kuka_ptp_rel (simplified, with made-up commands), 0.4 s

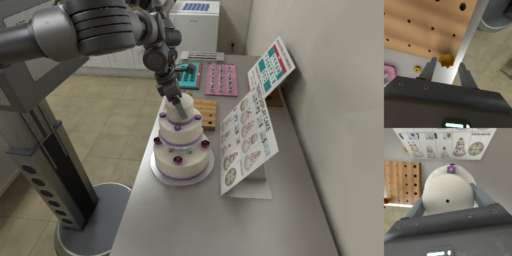R joints 103 -6 -109 96 -66 -9 -8, 519 57 1091, 33 11 -94, 34 -94 1, 98. L joints 82 66 -124 110 -52 -16 46, 365 456 893, 0 0 -100, -99 -12 0, 53. Torso joints 879. Base. Camera 670 -595 1579, -13 74 -66, 98 17 0

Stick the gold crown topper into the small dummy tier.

R: PTP_REL {A1 0.04, A2 0.00, A3 0.03, A4 0.16, A5 -0.05, A6 -0.06, A7 0.15}
R: GRIP(110.0)
L: PTP_REL {A1 0.01, A2 0.08, A3 -0.01, A4 0.13, A5 0.01, A6 -0.09, A7 0.02}
